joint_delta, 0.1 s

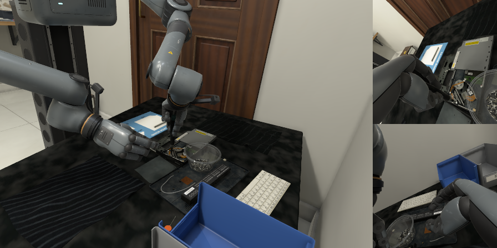R joints 29 61 -69 109 145 28 -10, 518 -95 642, 30 81 -49, 94 -35 0, 8, tips 17 29 123, 25 64 125, 6 44 75, -13 40 67. L joints 66 13 -85 59 93 -104 -159, 487 48 618, -8 -2 -100, 78 -62 -5, 7, tips 16 -34 123, 24 -57 124, 6 -59 124, -14 -43 56. Torso joints 526. Base. Camera 883 -468 960, -50 74 -44, 81 59 7

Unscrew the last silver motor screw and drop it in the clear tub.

R500500500500500500500499t499500500i500500500m500500500r500500500 L501503502505501498503493t505465483i499518492m500520488r500500500 B500500500
